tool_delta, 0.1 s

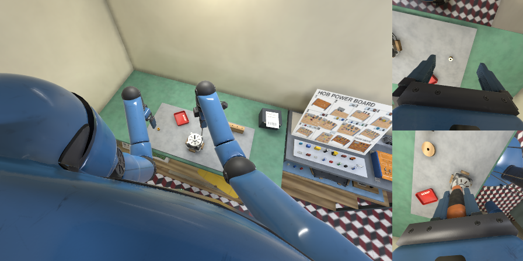R 35 682 435, 0 100 0, 22 0 -98, 30. L -277 747 473, 0 100 0, -94 0 33, 94. Base. Head 25 60. Camera 912, 0 87 50, 100 0 0

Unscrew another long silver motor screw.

R499500500500500557494 L500500500 B500500500 E499500
